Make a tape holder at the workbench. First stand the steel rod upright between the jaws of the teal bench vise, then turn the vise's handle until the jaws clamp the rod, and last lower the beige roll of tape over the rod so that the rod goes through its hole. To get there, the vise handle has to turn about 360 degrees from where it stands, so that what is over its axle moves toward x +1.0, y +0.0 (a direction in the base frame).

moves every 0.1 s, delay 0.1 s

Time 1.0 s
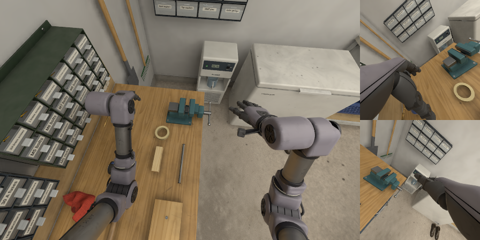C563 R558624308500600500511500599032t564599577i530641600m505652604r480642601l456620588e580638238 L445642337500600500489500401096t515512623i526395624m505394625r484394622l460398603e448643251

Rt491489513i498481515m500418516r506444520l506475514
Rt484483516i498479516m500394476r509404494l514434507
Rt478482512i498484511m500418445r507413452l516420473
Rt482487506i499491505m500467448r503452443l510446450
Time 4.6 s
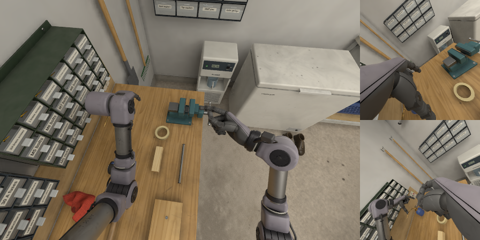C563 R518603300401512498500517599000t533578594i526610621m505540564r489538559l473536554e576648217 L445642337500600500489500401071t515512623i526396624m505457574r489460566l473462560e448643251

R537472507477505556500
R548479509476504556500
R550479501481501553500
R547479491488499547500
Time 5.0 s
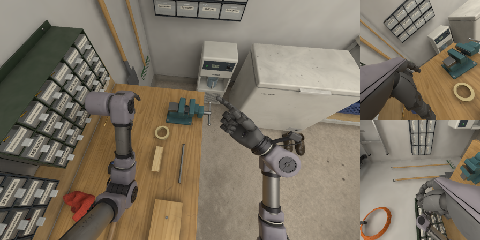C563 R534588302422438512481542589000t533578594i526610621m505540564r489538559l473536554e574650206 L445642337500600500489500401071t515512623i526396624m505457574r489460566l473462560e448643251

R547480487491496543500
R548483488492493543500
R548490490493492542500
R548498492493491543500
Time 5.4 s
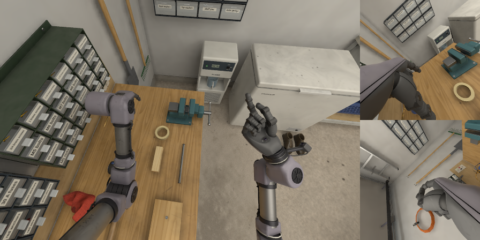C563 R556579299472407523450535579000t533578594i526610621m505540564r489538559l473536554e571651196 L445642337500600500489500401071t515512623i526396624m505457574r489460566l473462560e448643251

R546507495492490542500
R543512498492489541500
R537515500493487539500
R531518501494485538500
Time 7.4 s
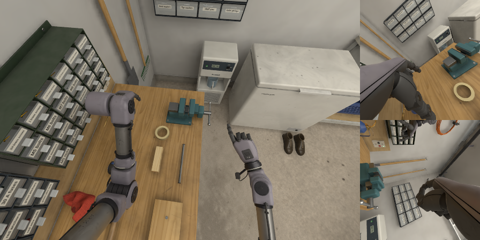C563 R564660313510542590438432539000t533578594i526610621m505540564r489538559l473536554e570650180 L445642337500600500489500401071t515512623i526396624m505457574r489460566l473462560e448643251

R474532483489482507500
R478525484491484506500
R481520484493486506500
R485515486495489506500
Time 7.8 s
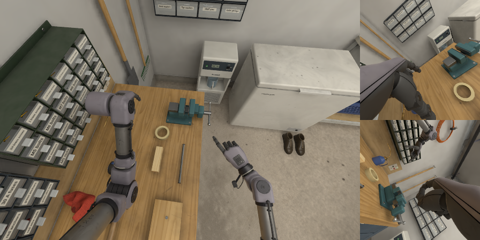C563 R551674306483556581435432534000t533578594i526610621m505540564r489538559l473536554e572649180 L445642337500600500489500401071t515512623i526396624m505457574r489460566l473462560e448643251

R489511488496491505500
R491508490497492504500
R493505492498494503500
R496503495498496502500
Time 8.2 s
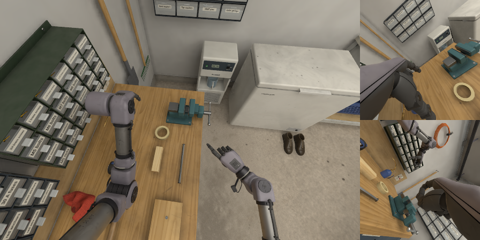C563 R545679300468559574436429529000t533578594i526610621m505540564r489538559l473536554e574649180 L445642337500600500489500401071t515512623i526396624m505457574r489460566l473462560e448643251

hold
hold
hold
hold
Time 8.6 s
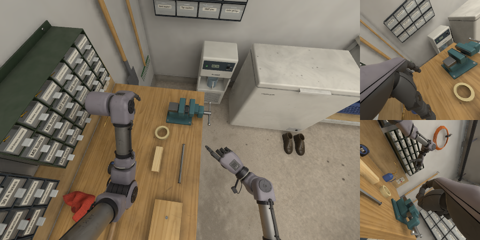C563 R544680298464560572436428528000t533578594i526610621m505540564r489538559l473536554e575649181 L445642337500600500489500401071t515512623i526396624m505457574r489460566l473462560e448643251

B500499501
B501494505
B503487510
B505480515
B507474521
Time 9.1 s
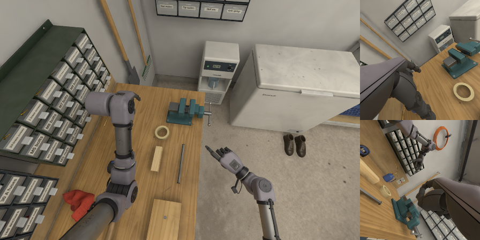C562 R545681300465560572436428529000t533578594i526610621m505540564r489538559l473536554e574650181 L447643339500600500488500401071t515512623i526396624m505457574r489460566l473462560e449644253

B508467526
B510461530
B511455535
B513451539
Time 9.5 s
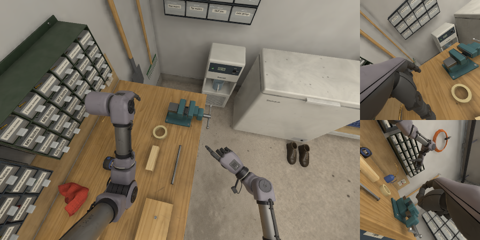C563 R549683300464560572436428528000t533578594i526610621m505540564r489538559l473536554e579652181 L451645338500600500489500401071t515512623i526396624m505457574r489460566l473462560e452646252

B515446544
B516443546
B516438549
B518434553
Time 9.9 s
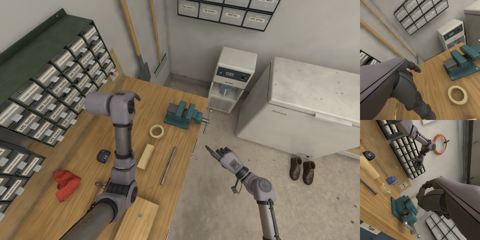C562 R545680301463560571436428527000t533578594i526610621m505540564r489538559l473536554e574649181 L447642338500600500490500401071t515512623i526396624m505457574r489460566l473462560e448643253

B518433553
B519432555
B520431556
B521428558
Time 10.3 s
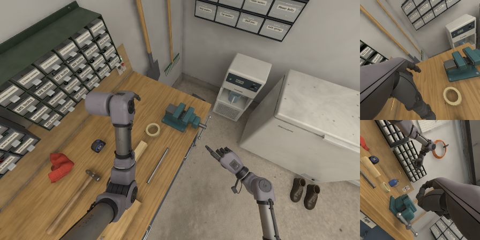C562 R551682301464560571436428527000t533578594i526610621m505540564r489538559l473536554e579650182 L452643339500600500490500401071t515512623i526396624m505457574r489460566l473462560e453645253

B520427558
B519428557
B519430555
B519433554
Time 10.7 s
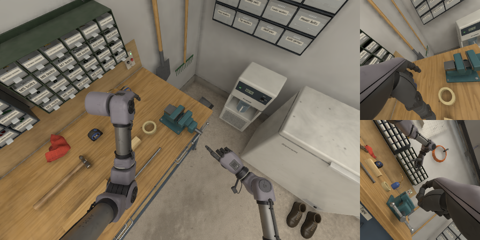C563 R544680299465560572436428528000t533578594i526610621m505540564r489538559l473536554e571649180 L446642338500600500488500401071t515512623i526396624m505457574r489460566l473462560e446643252

B519434553
B517438549
B516441547
B514446543
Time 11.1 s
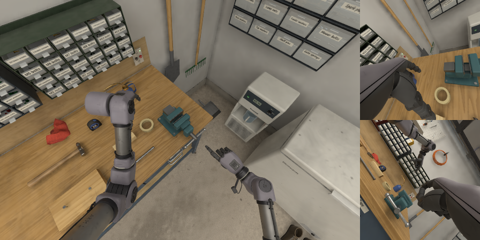C562 R546680299464560572436428528000t533578594i526610621m505540564r489538559l473536554e574648179 L447641337500600500489500401071t515512623i526396624m505457574r489460566l473462560e448643251

B513451539
B511457535
B510461531
B508467526
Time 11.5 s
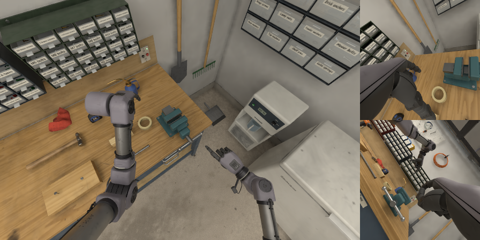C563 R548681299464560572436428528000t533578594i526610621m505540564r489538559l473536554e577649180 L449642336500600500489500401071t515512623i526396624m505457574r489460566l473462560e451644251

B506474521
B505480516
B503487511
B502493505
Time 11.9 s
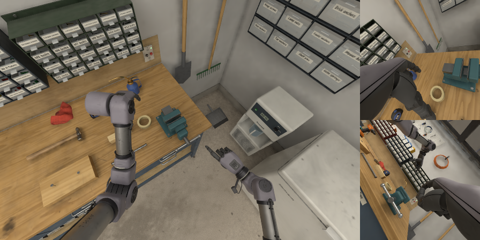C563 R546680299465560572437428529000t533578594i526610621m505540564r489538559l473536554e574649180 L448642338500600500487500401071t515512623i526396624m505457574r489460566l473462560e449643252

hold
hold
hold
hold
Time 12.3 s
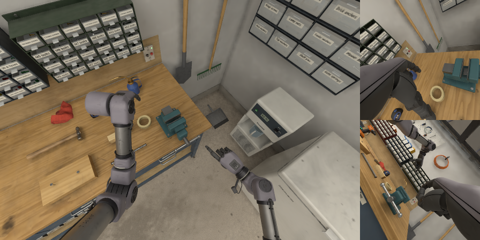C563 R542679298465560572437428529000t533578594i526610621m505540564r489538559l473536554e571647180 L444640338500600500487500401071t515512623i526396624m505457574r489460566l473462560e446642252

L498505497500498501500t500499500i500502501
L495512493500494502500t500496501i499508501
L492521487500489503500t500493501i499512501
L489529483500486504500t500491501i499513500
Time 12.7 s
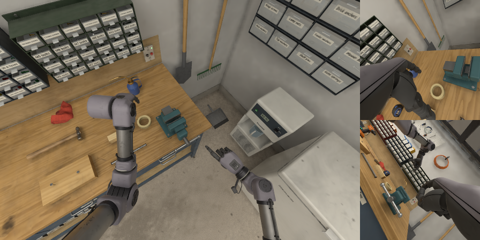C563 R542679298465560572437428529000t533578594i526610621m505540564r489538559l473536554e571647180 L443644336498600500493500400066t515510624i525401626m505457574r489460566l473462560e446643249

L487534479500484504500t500490501i499511495
L486536478499483505500t500490498i499510491
L486536479499482505500t500489493i499510487
L487536480500482505500t500489488i499509488
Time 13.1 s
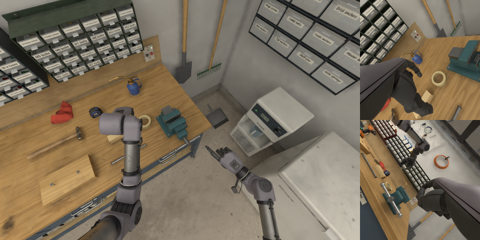C563 R542679298465560572437428529000t533578594i526610621m505540564r489538559l473536554e571647180 L437658327492600498517499401045t515497624i524417619m505457574r489460566l473462560e450648236

L486536479500482506500t500489486i499509493
L486537478500482506500t500490490i500503497
L486536479500483505500t500490495i500503500
L486536479500483505500t500497499i500504500
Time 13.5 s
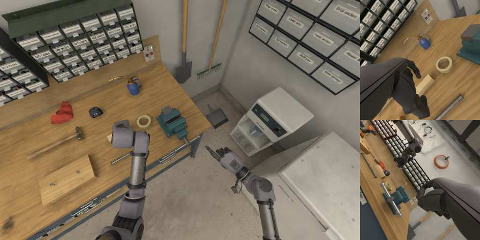C563 R542679298465560572437428529000t533578594i526610621m505540564r489538559l473536554e571647180 L431673318486599495543502410026t515483609i523426610m505457574r489460566l473462560e452650223

L486536479499482505500t500496500
L486536479499482505500t500498499i500502499
L486535480500483505500t501492498i500506497m500500498r500500498l500500498
L487532481500485505500t500499500i500501500m500500501r500501500l500500499
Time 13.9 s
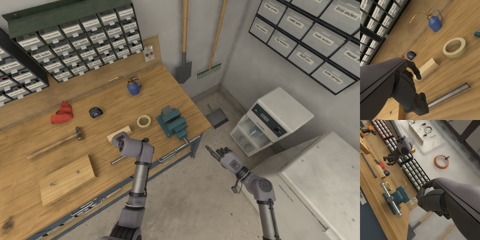C563 R542679298465560572437428529000t533578594i526610621m505540564r489538559l473536554e571647180 L424689309481598490564505424019t516478608i523430609m505457574r489460566l473462560e451651215

L491523486500489504500t500499500i500503500m500500501r500500499
L494516491500492502500t499503501i500497502r500500501l500500501
L497508496500496501500t500501500
hold
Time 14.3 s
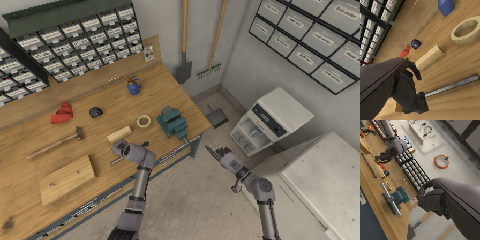C563 R542679298465560572437428529000t533578594i526610621m505540564r489538559l473536554e571647180 L421698303478597487575508434017t515477608i523432609m505457574r489460565l473462559e449651212

L500500500i500499500
hold
L500501500
L500505500
L500511500
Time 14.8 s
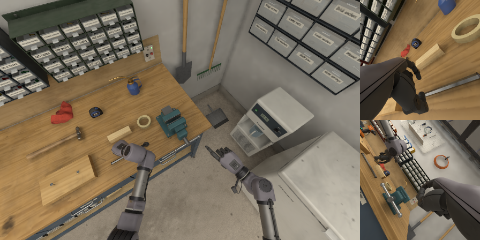C563 R542679298465560572437428529000t533578594i526610621m505540564r489538559l473536554e571647180 L420698303478597487575508434018t516477608i523430610m505457574r489460566l473462560e449651212

L501520500
L501528500
L501529500
L500526500
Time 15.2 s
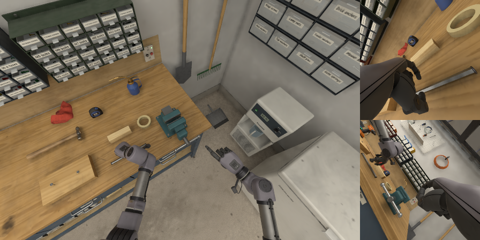C563 R542679298465560572437428529000t533578594i526610621m505540564r489538559l473536554e571647180 L421708303478597487575508434018t516477608i523430610m505457574r489460566l473462560e448652212

L500519500
L500513500
L500508500
L500505500
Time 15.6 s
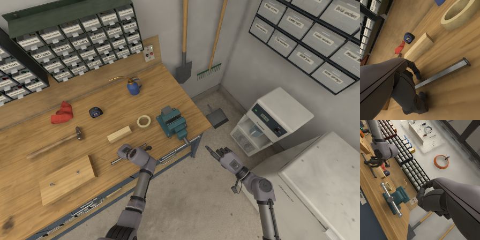C563 R542679298465560572437428529000t533578594i526610621m505540564r489538559l473536554e571647180 L421715303478597487575508434018t515477608i523430610m505457574r489460566l473462560e447652214

hold
L499504499
Lt501501502
hold
Lt501499501i500501500
L499503499t501499501
L499501499t502494499i500506498m500500498r500500499l500500499
Lt502488497i499512495m500500497r500500497l500500497
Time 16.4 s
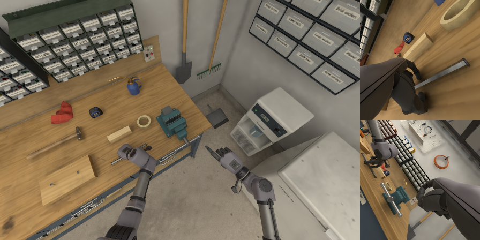C563 R542679298465560572437428529000t533578594i526610621m505540564r489538559l473536554e571647180 L421715303478597487575508434018t514477607i523431609m505457574r489460566l473462560e447652214

Lt503483495i499515493m500500497
Lt502486496i499512495m500500497r500500497
Lt501491498i499508498m500500497r500500497l500500498
Lt501495499i500505499m500500497l500500498
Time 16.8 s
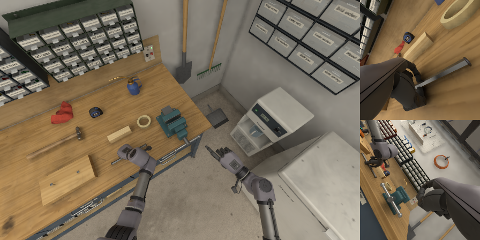C563 R542679298465560572437428529000t533578594i526610621m505540564r489538559l473536554e571647180 L421715303478597487575508434002t516466605i522441605m505457571r489460563l473462557e447652214

Lt501498500i500504499m500500497r500500497l500500498
Lt501495498i500507497m500500497r500499497l500500498
Lt501494498i499508496m500500497l500499498
Lt501492497i499509495m500500497r500499498l500499498
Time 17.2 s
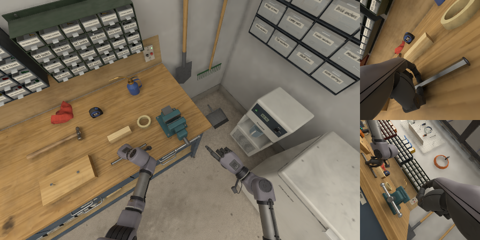C563 R542679298465560572437428529000t533578594i526610621m505540564r489538559l473536554e571647180 L421715303478597487575508434001t516465606i522441607m505456567r489460559l473462554e447652214

Lt501491496i499510494m500500497r500499498l500499498
Lt502487495i499514493m500499498
Lr500499499l500499499
Lm500499499r500499499l500499499
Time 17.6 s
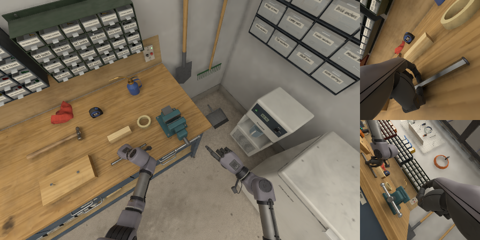C563 R542679298465560572437428529000t533578594i526610621m505540564r489538559l473536554e571647180 L421715303478597487575508434001t516464606i522441607m505456564r488458557l473461552e447652214

Lr500499499
L501500499i499514491l500499499
L500498499
L500492500t502489496i499513492
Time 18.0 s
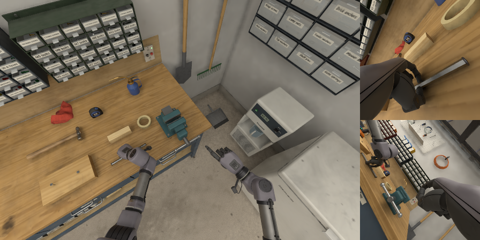C563 R542679298465560572437428529000t533578594i526610621m505540564r489538559l473536554e571647180 L421715303478597487575508434001t515464606i522442609m505455563r488457556l472460551e447652214

L499485501501501499500t501494498i499508495
L500479500501502495500t501492497i499509494
L499474497501503491500t501494498i499508495
L499471495502505487500t502492497i499509494
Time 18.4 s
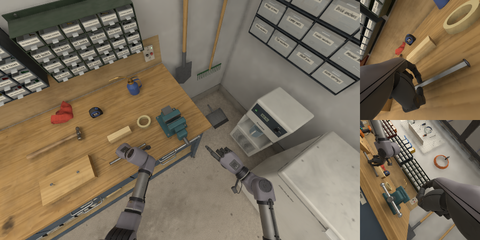C563 R542679298465560572437428529000t533578594i526610621m505540564r489538559l473536554e571647180 L421710303481597488574506433001t515465607i522442609m505455563r488457556l472460550e447652212

L500469495503506484500t502491496i499511493
L502469497503507483500t502489495i499512492
L505468500503507483500t503487494i499514491
L508466502502507483500i499514490
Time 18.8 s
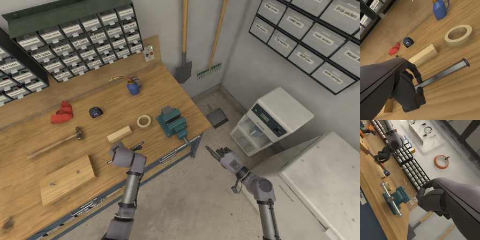C563 R542679298465560572437428529000t533578594i526610621m505540564r489538559l473536554e571647180 L422697301501600492568493427001t515465607i522442609m505455563r488457556l472460550e441652206

L511465504502506483500t503485493i499516489
L513464507503507482500
L515464509503507482500
L520465512502507482500
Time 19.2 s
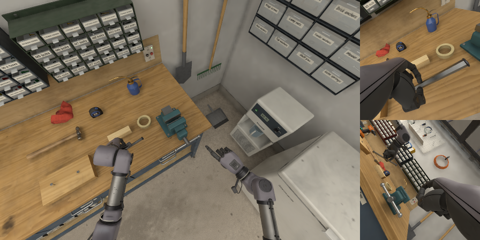C563 R542679298465560572437428529000t533578594i526610621m505540564r489538559l473536554e571647180 L427683303525597495557481420001t515464607i522442609m505455563r488457556l472460550e430652206

L525468516502506483500
L531469521502506482500
L533471523502506482500
L535471525503506483500
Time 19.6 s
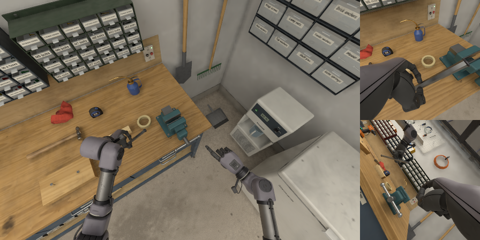C563 R542679298465560572437428529000t533578594i526610621m505540564r489538559l473536554e571647180 L439669309548587494543471414001t515464608i522442609m505455563r488457556l472460550e423651214

L536473526503506483500
L538479528502506483500
L539484529502505485500
L541487530502505485500
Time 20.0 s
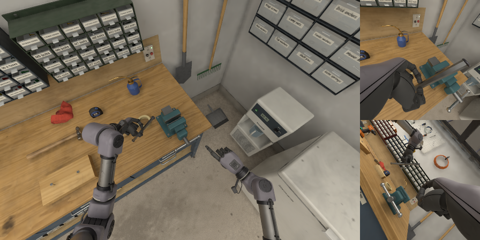C563 R542679298465560572437428529000t533578594i526610621m505540564r489538559l473536554e571647180 L455658319568573492526466410001t515464608i522442609m505455563r488457556l472460550e427650227

L542489531503505485500
L541490531503505485500
L540492530502505485500
L536496529502505485500
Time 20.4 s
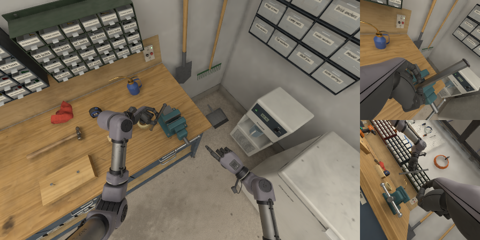C563 R542679298465560572437428529000t533578594i526610621m505540564r489538559l473536554e571647180 L473652332581557488511465407001t515464608i522442609m505455563r488457556l472460550e438648238

L532499527503506484500
L526504524503506484500
L521507521502505484500
L513508515502504488500
